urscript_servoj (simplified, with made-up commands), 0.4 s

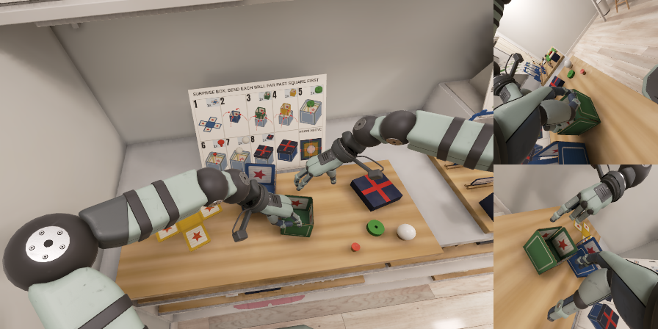R joints 116 29 56 86 31 -39 -104, 526 -76 119, 1 -1 -100, 1 100 -1, 81, tips 13 -10 103, 20 89 104, 5 89 105, -8 34 55. L joints 122 36 56 113 28 -25 -92, 426 51 119, 0 -1 -100, 0 100 -1, 0, tips 28 -66 79, 24 -92 102, 5 -34 54, -9 -31 49. Torso joints 687. Base. Camera 165 133 715, 61 -4 -79, -12 -99 -5
right: servoj([2.0259, 0.4999, 0.9750, 1.4983, 0.5429, -0.6865, -1.8091])
right: rq_move(0)
right: set_thumb([0.013, -0.010, 0.103])
right: set_index([0.020, 0.089, 0.104])
right: set_middle([0.005, 0.089, 0.105])
right: set_ring([-0.008, 0.034, 0.055])
left: servoj([2.1315, 0.6287, 0.9778, 1.9690, 0.4855, -0.4339, -1.6114])
left: rq_move(255)
left: set_thumb([0.028, -0.066, 0.079])
left: set_index([0.024, -0.092, 0.102])
left: set_middle([0.005, -0.034, 0.054])
left: set_ring([-0.009, -0.031, 0.049])
set_torso([0.687])
set_base([0.000, 0.000, 0.0000])

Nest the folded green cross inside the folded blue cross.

right: servoj([2.0556, 0.5992, 1.0307, 1.6955, 0.5418, -0.5350, -1.6746])
right: rq_move(18)
right: set_thumb([0.013, -0.001, 0.104])
right: set_index([0.020, 0.081, 0.105])
right: set_middle([0.005, 0.084, 0.105])
left: servoj([2.1997, 0.7386, 0.9364, 2.0078, 0.5185, -0.4567, -1.6191])
left: set_middle([0.005, -0.033, 0.055])
left: set_ring([-0.009, -0.032, 0.050])
